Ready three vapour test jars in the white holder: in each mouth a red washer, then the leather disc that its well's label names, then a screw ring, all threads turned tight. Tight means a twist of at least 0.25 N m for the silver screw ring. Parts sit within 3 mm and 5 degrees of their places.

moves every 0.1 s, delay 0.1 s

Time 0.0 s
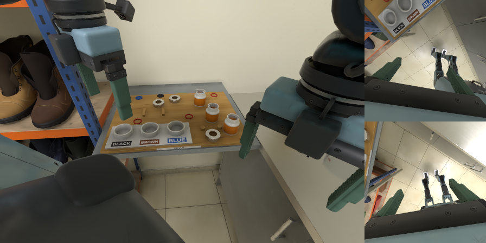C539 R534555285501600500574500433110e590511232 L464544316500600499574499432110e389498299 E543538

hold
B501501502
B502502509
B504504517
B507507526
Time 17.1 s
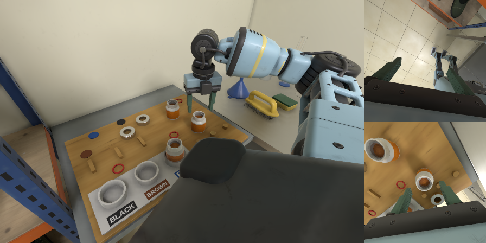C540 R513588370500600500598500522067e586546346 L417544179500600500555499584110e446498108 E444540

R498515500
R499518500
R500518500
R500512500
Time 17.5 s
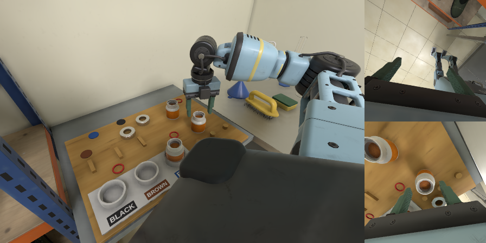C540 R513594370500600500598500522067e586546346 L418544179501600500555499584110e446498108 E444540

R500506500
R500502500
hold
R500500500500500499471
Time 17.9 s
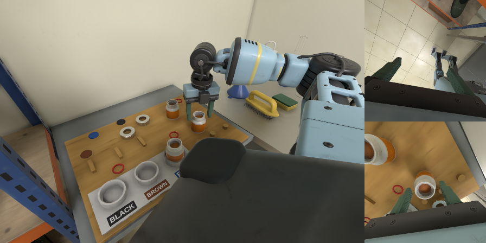C540 R513597370500600500598500522067e586546346 L418544179500600500555499584110e446498108 E444540

hold
hold
hold
hold
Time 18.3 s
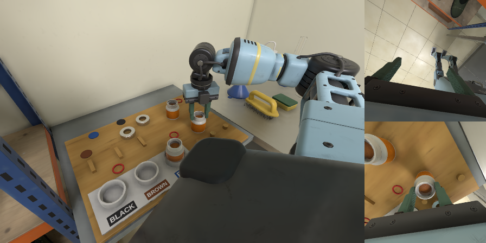C540 R513597370501600500598499522044e586546346 L418544179500600500555499584110e446498108 E444540

hold
R500500500500500500493
R500500500500500500504
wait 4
R499490498
R496478495
R487470485
R479468474
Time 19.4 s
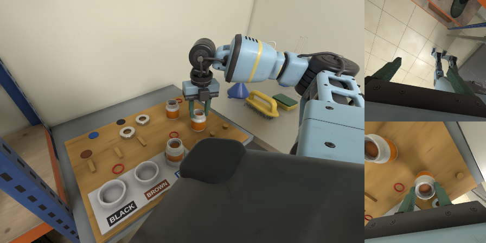C540 R511591369501600500598499521044e584546347 L417544179500600500555499584110e446498108 E444540

R474467467
R472469465499500501500
R470473463
R470478462
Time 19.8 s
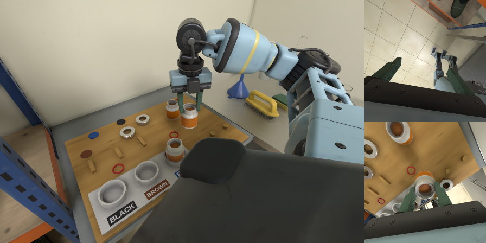C540 R500577354500600500598500521044e573545353 L418544179500600500555499584110e446498108 E444540

R468485460e461492512
R466492458
R466500457500500500500
R467507457
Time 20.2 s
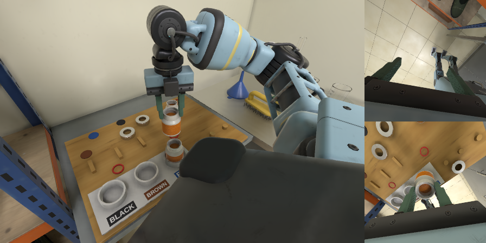C540 R485573334500600500598500522044e554543358 L417545179501600500555499584110e446498108 E444540

R470516462
R474524467e466504502
R481524476
R488518485
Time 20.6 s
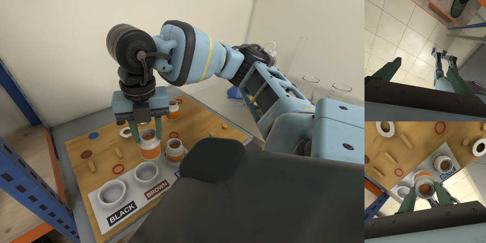C540 R475580321500600500598500522044e539544358 L417544179501600500555499584110e446498108 E444540

R495510493
R499503498
hold
hold
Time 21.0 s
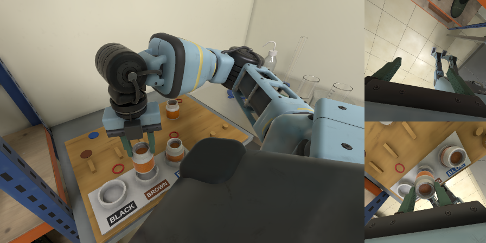C540 R473583318500600500598500522044e537546358 L417544179500600500555499584110e446498108 E444540

R500509500
R500519500
R501520500
R501517500
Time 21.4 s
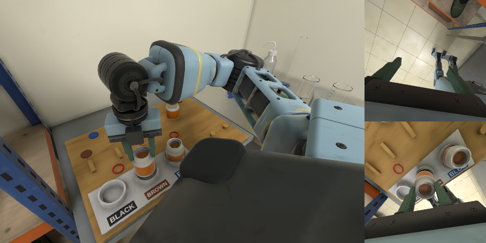C540 R473590318500600500598500522044e538548358 L417544179501600500555499584110e446498108 E444540

R500515500
R500513500
R500509500
R500504500500500500522
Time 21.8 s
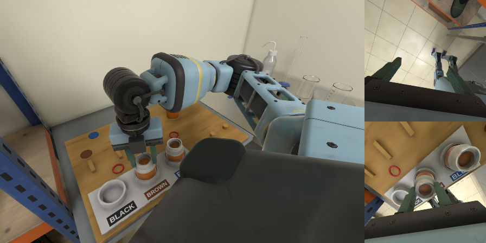C540 R473595318500600500598500522044e538551358 L417544179501600500555499584110e446498108 E444540

R500501500
hold
hold
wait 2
R500489500
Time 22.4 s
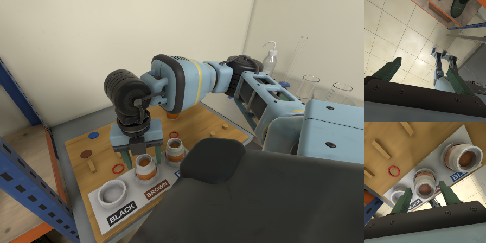C540 R473595318500600500598500522066e538551358 L417544179501600500555499584110e446498108 E444540

R500478503
R504476519
R508481536
R511489548
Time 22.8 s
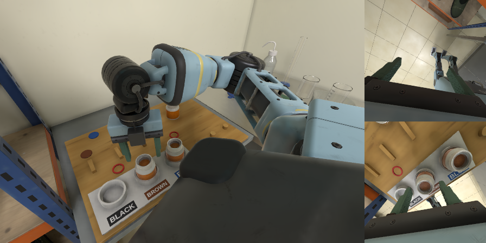C540 R474586326500600500598500522066e543548359 L417544179501600500555499584110e446498108 E444540

R512497553e529495498
R512501554
R512501554
R512501554
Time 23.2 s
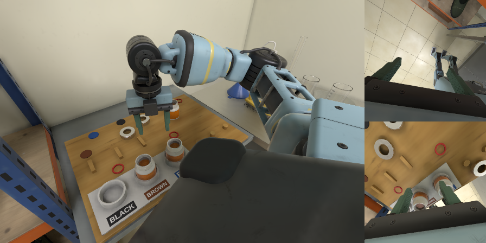C540 R478585346500600499598500522066e554547358 L417544179501600500555499584110e446498108 E444540

R512502554
R512502554
R512502553
R511502552
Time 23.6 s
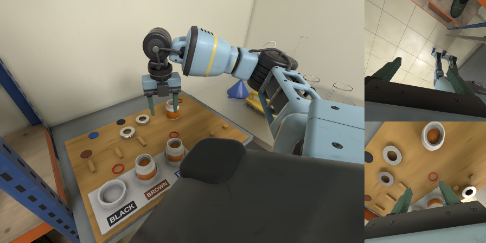C540 R483586369500600499598500522066e558548357 L417544179500600500555499584110e446498108 E444540

R511503548
R508504539
R505505526
R502503513
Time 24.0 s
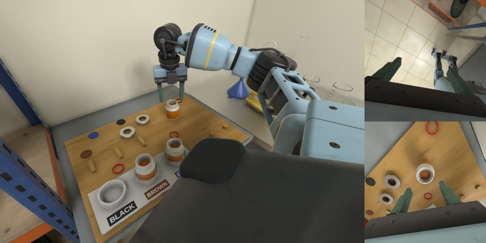C540 R487587388500600499598500522066e556548357 L417544179500600500555499584110e446498108 E444540

hold
hold
hold
R498507501
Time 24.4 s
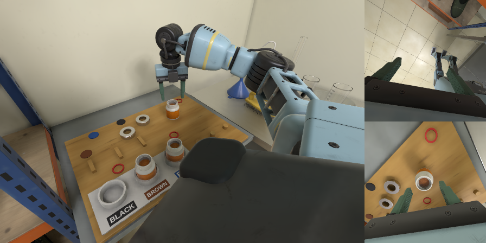C540 R487588390500600500598500522066e556548357 L417544179500600500555499584110e446498108 E444540

R498515501
R498519501
R500518500
R500512500
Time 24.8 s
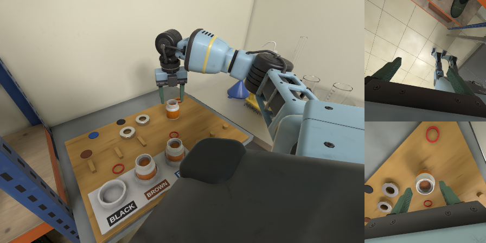C540 R487594391500600500598500522066e556550357 L417544179501600500555499584110e446498108 E444540

R500506500
hold
hold
R500500500500500500472
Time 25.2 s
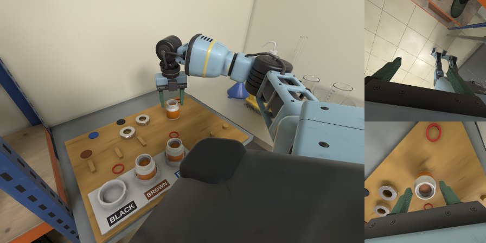C540 R487597391500600500598500522066e556550357 L417544179500600500555499584110e446498108 E444540

hold
hold
hold
hold
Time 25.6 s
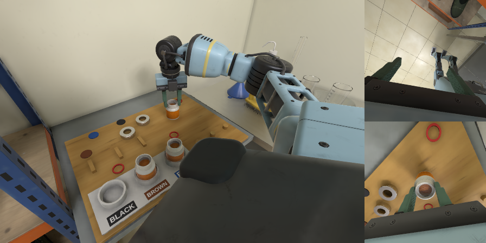C540 R487597391500600500598500522043e556550357 L417544179500600500555499584110e446498108 E444540

hold
R499489497500500500493e500494500
R497479492500500500504e500492500
R491476478e500492500
R485479463
